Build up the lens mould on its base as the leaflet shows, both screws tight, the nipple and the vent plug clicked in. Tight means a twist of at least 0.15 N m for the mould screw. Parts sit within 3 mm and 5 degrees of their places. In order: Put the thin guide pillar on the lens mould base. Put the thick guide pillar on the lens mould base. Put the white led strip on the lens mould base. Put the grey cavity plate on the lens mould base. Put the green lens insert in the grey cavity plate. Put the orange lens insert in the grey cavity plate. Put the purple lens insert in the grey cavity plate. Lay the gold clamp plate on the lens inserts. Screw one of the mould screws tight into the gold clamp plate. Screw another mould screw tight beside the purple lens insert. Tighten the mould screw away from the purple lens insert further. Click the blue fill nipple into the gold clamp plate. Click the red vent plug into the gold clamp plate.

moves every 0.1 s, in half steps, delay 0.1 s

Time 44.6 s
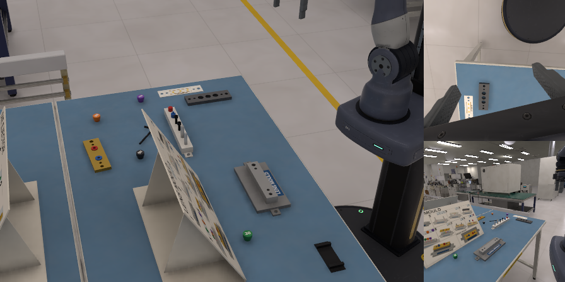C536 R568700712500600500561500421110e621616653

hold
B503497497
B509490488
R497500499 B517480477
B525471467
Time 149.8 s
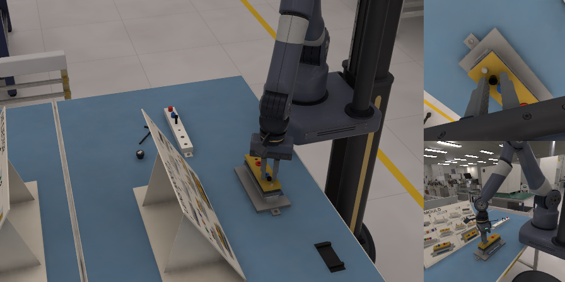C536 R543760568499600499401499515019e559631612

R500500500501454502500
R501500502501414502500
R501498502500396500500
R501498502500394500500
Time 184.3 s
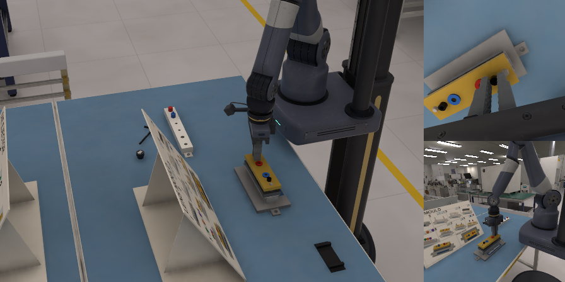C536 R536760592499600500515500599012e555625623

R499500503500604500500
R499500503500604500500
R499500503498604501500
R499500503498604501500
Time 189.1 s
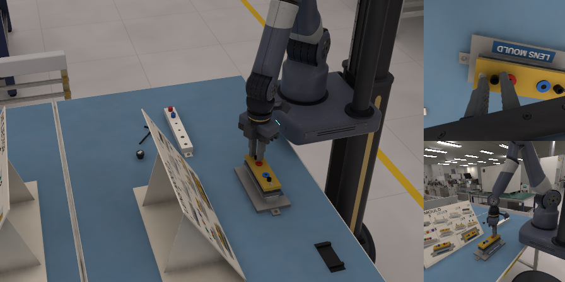C536 R536760592499600500583501444019e555625623

R499500503502392499500
R501498502500392500500
R501498502500394500500
R501498502500394500500
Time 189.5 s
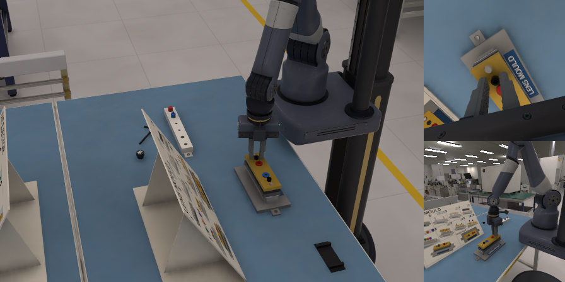C536 R536760592500600500598500522019e554626623

R499500503501392502500
R499500503501392502500
R501500502500390500500
R501498502500392500500
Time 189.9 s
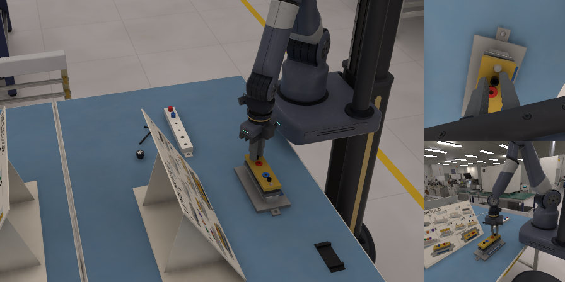C536 R536760592499600500552500586019e554626623

R499498503500392500500
R498498501500392500500
R498500501500392500500
R501500502501396502500
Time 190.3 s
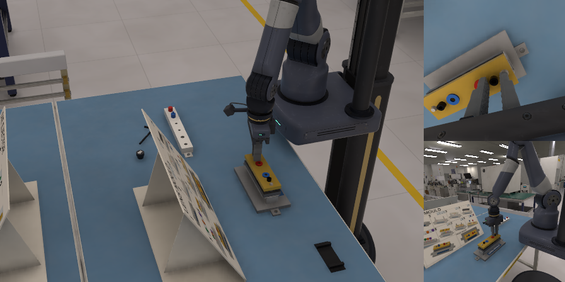C536 R536760592499600500472500596019e554626623

R501500502501416502500
R501498502500440500500
R499498503500468500500
R499498503500490500500
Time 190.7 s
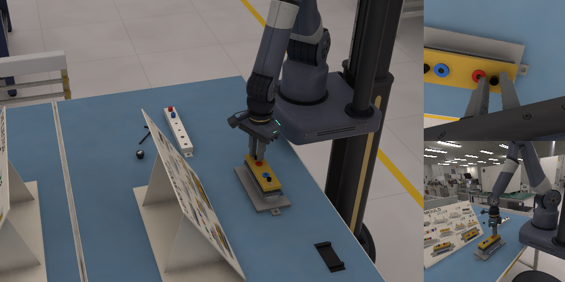C536 R536760592499600500426499567019e555625623

hold
R500500500500500500481
hold
hold
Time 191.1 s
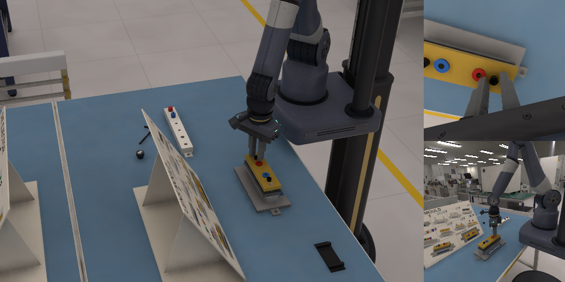C536 R536760592499600500424499565014e555626623

hold
R499498503500508500500
R499498503500544500500
R499498503499582498500
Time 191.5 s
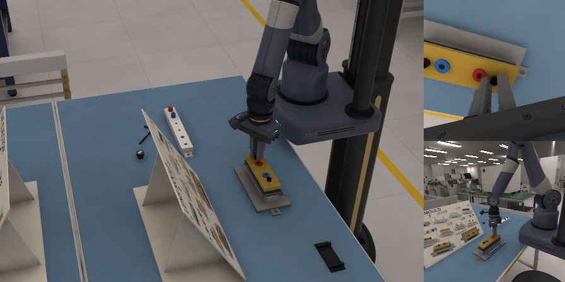C536 R536760592499600500429499570012e555626623

R499498503497600499500
R499498503498604501500
R499498503500606500500
R499498503500604500500
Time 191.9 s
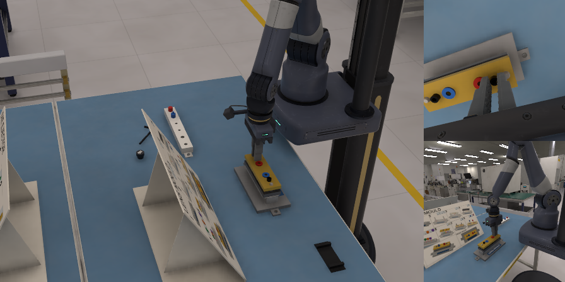C536 R536760592499600500495500600012e554626623

R499500503500604500500
R499500503500604500500
R499500503498604501500
R499500503498604501500
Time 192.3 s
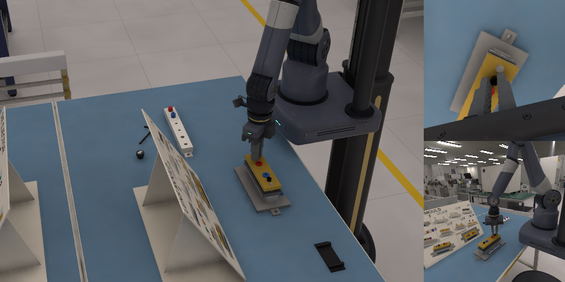C536 R536760592499600500567500574012e555626623

R499500503499604498500
R499500503499606498500
R498498501500606500500
R498498501500604500500
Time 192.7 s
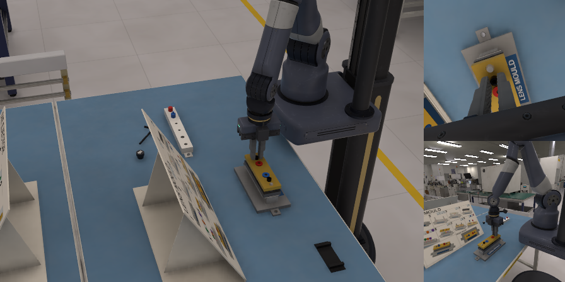C536 R536760592500600500600500504012e554626623

R498498501498604501500
R498498501498604501500
R498498501498602501500
R498498501498604501500
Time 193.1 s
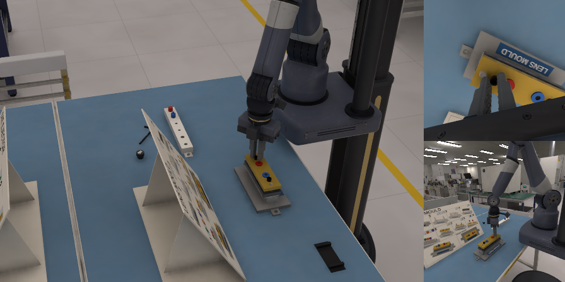C536 R536760592499600500574501432012e555626623

R497498502498604501500
R497498502497604499500
R497498502498604501500
R499498503500604500500
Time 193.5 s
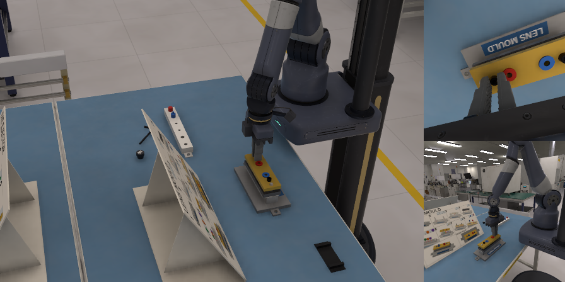C536 R536761592499600499505499400011e554626623

R499498503500606500500
R499498503499606498500
R499498503499604498500
R501498502498604501500
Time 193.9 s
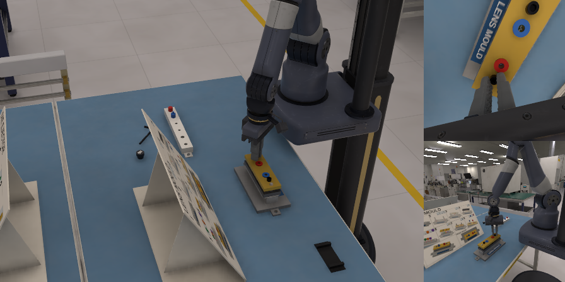C536 R536761592500600500432500427011e554626623

R498498501498604501500
R498498501498604501500
R498500501500604500500
R498500501500596500500
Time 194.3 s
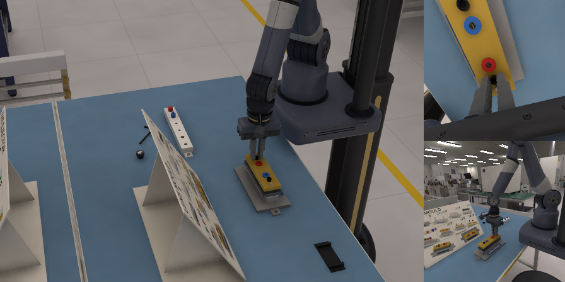C536 R536761592499600500400499496011e554626623

R498498501498562501500
hold
hold
hold
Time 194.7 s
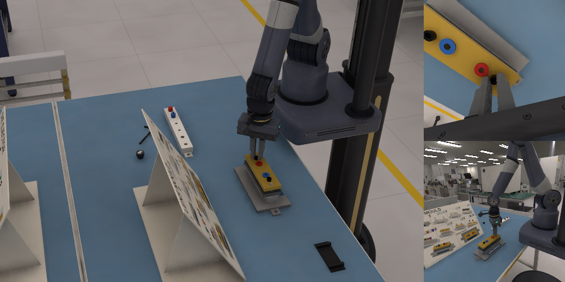C536 R536761592499600500405500532011e554626623

R498498501500500500510
R498498501500500500508
hold
hold
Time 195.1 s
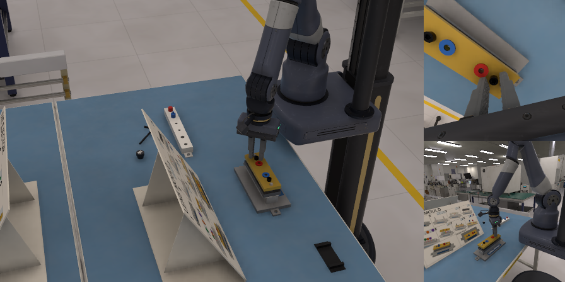C536 R536760592500600500406500533019e554626623

R501500502500474500500
R501500502500432500500
R499500503500402500500
R499498503500394500500
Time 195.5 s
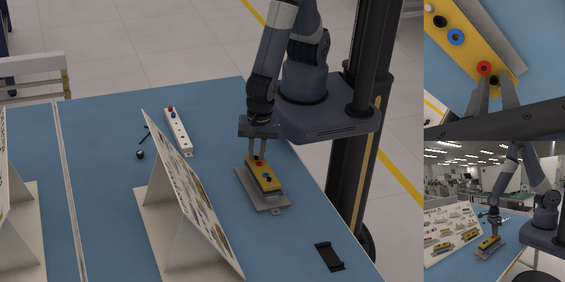C536 R536761592499600500401500490019e554626623

R499498503500392500500
R501498502500390500500
R500500500500392500500
R500500500500392500500
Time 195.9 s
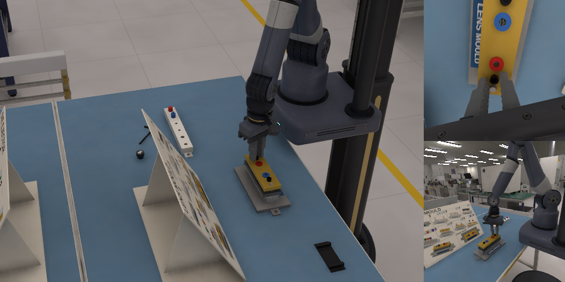C536 R536760592499600500439500420019e554626623

R499498503500394500500
R499498503501392502500
R499500503501390502500
R501500502500392500500
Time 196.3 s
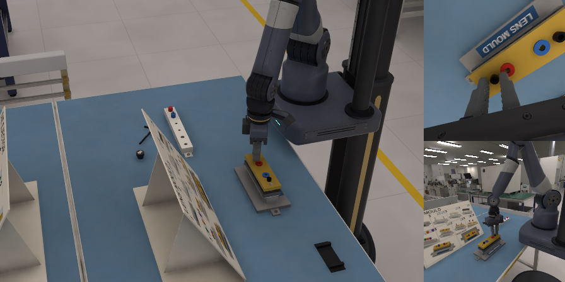C536 R536761592499600500516500401019e554626623

R501498502502392499500
R499498503502392499500
R498498501500392500500
R499500503500392500500
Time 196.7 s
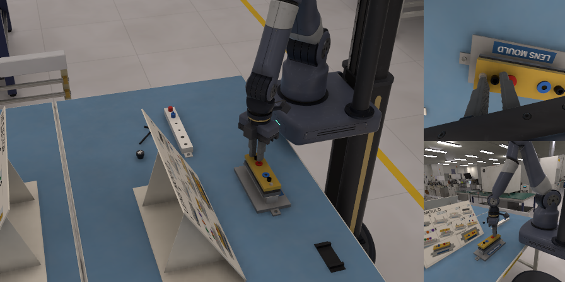C536 R536760592500600500582500443019e554626623

R501500502501392502500
R501498502501392502500
R501498502500392500500
R499498503500390500500
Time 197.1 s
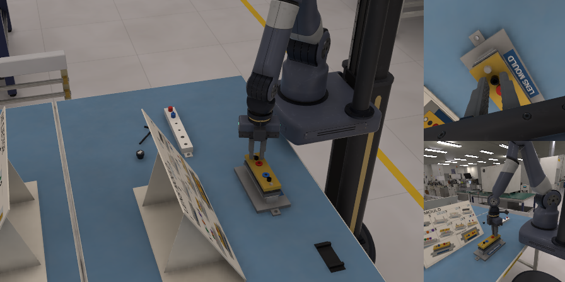C536 R536760592499600500598501521019e555626623

R498500501500392500500
R500500500500392500500
R501498502503392501500
R499498503501392502500
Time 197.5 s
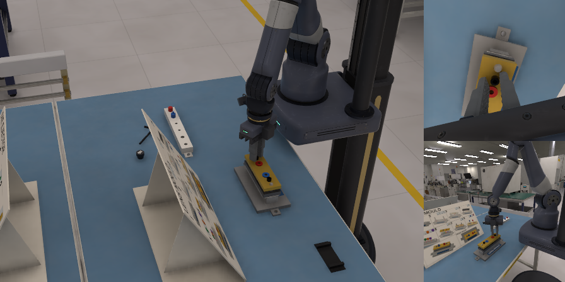C536 R536760592499600500552500586019e554626623

R499498503500392500500
R499500503500392500500
R501500502500392500500
R501498502500392500500
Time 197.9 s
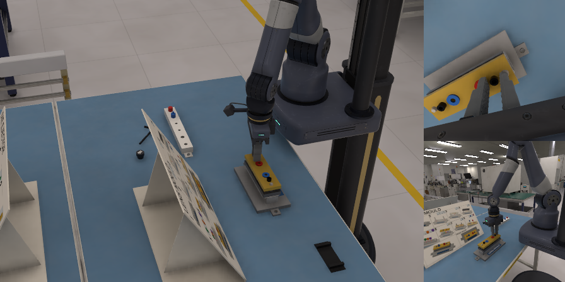C536 R536760592499600500473500596019e554626623

R501498502500404500500
R498498501501426502500
R498500501500452500500
R501500502500480500500
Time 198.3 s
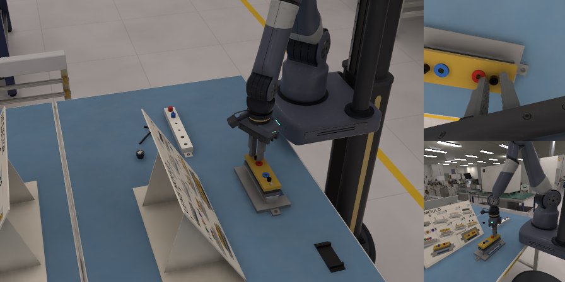C536 R536760592499600500426500567019e554626623

hold
hold
R499498503500500500481
hold
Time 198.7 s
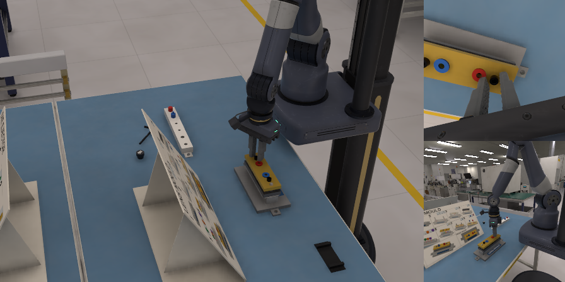C536 R536760592499600500424499565017e555626623

hold
hold
R499500503500524500500
R499500503500566500500
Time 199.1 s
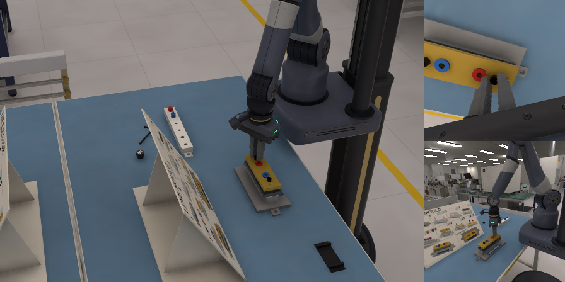C536 R536760592499600500429499570012e555626623

R499500503500596500500
R499500503498604501500
R499500503498604501500
R499500503500604500500
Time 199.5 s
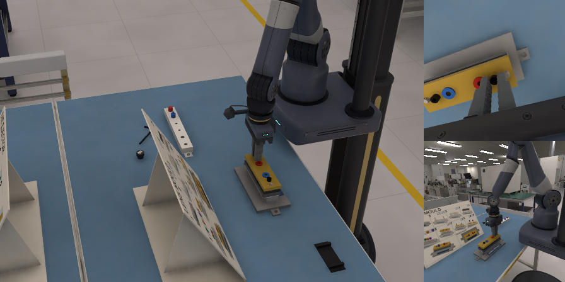C536 R536760592499600500495500600012e555626623

R498500504499604498500
R498500504499604498500
R499500503500604500500
R499500503500604500500
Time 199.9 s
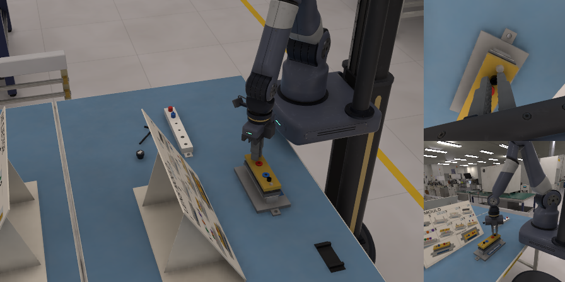C536 R536760592500600500568500574011e554626623

R501498502498604501500
R500498500498604501500
R500500500500604500500
R498500501499604498500
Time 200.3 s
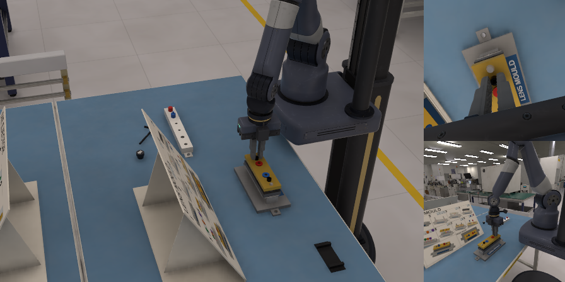C536 R536760592499600500600501505011e555626623

R498500501497604499500
R498500501498606501500
R498500501498604501500
R498500501498606501500
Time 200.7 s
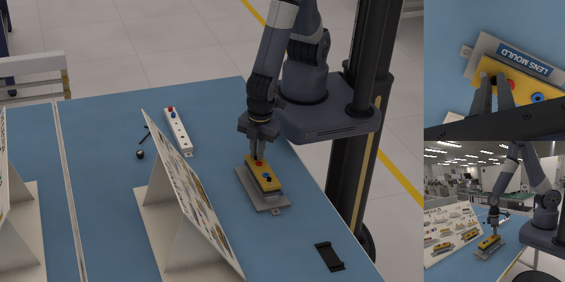C536 R536760592499600500574500433011e554626623

R498500501500606500500
R497500502500604500500
R497498502498604501500
R497498502498606501500
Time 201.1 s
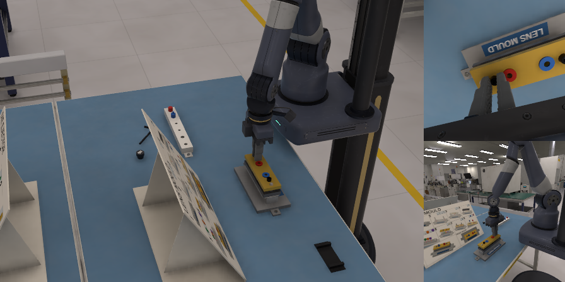C536 R536761592500600500505500400011e554626623

R497500502498606501500
R497500502500604500500
R497500502500604500500
R498500504498604501500
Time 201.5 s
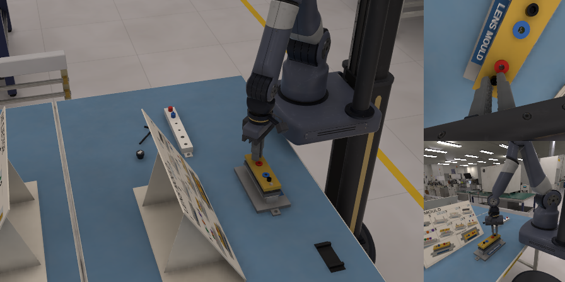C536 R536761591500600500432500426011e554626623

R498500504498604501500
R498500504500604500500
R498500504500606500500
R499498506500606500500
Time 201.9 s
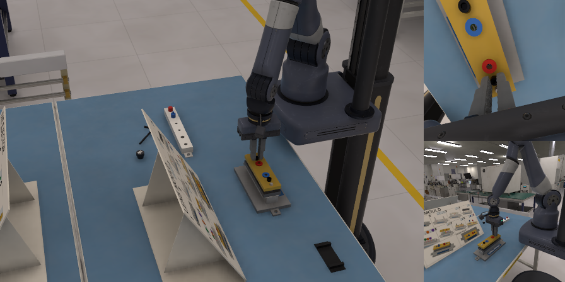C536 R536761591500600499400500496011e554626623

R499498506500582500500
R499498506503540501500
hold
hold
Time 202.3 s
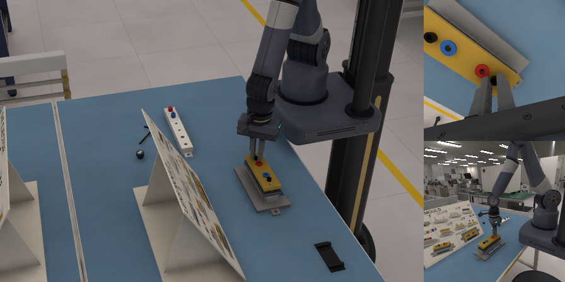C536 R536761591499600500406499533011e554626623

R499498506500498500500
hold
hold
R499498506501500502510
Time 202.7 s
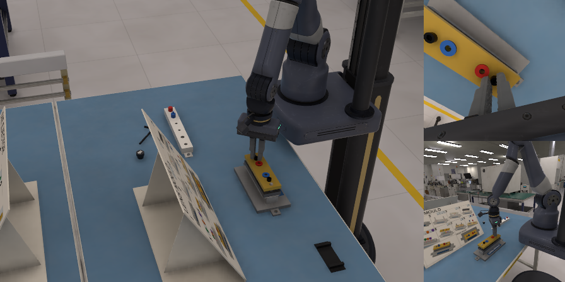C536 R536761591500600499405500533011e554626623

R499498506501500502508
hold
hold
R500500500500476500500
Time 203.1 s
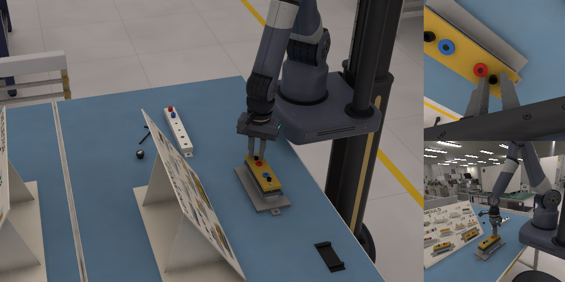C536 R536760592499600500406499533019e554626623

R501500502500438500500
R501500502500412500500
R501498502502404499500
R499498503502402499500
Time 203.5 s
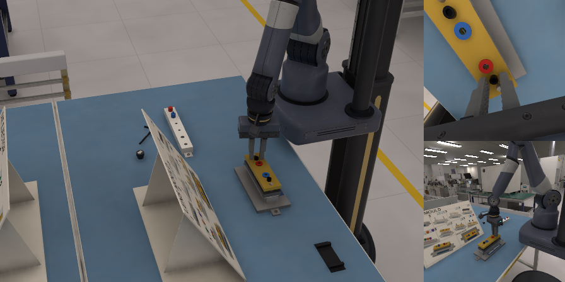C536 R536761592499600500403499476019e554626623

R499500503500402500500
R499500503500402500500
R501498502500402500500
R500498500500402500500
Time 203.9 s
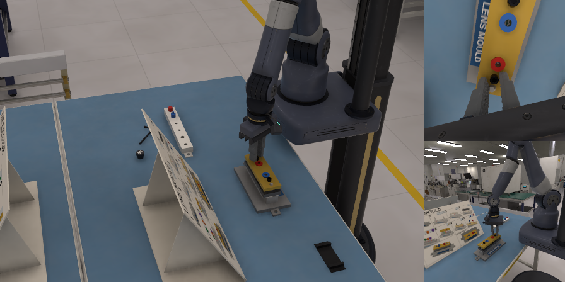C536 R536761592499600500445500417019e554626623

R499500503500402500500
R499500503500402500500
R501498502500402500500
R500498500501402502500
